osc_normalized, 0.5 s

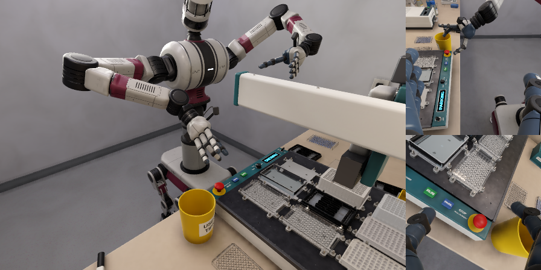R 549 -291 177, 79 16 -59, 47 -78 42, 97, tips 0 -59 144, 23 100 131, 0 56 147, -23 99 132. L 472 96 390, -10 -94 -33, -99 11 -3, 126, tips 0 76 145, 23 -74 147, 0 -74 147, -23 -74 147. Camera 965 -723 566, -67 57 -47, 65 76 -1

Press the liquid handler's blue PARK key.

[-0.181, -0.027, 0.139, 0.059, -0.025, -0.078, -0.53, 0.000, 0.000, 0.000, 0.000, 0.000, 0.000, 0.000, 0.000, 0.000, 0.000, 0.006, -0.004, 0.000, 0.000, 0.000, 0.000, 0.000, 0.000, -1.00, 0.000, 0.000, 0.000, 0.000, 0.000, 0.000, 0.000, 0.000, 0.000, 0.000, 0.000, 0.000]
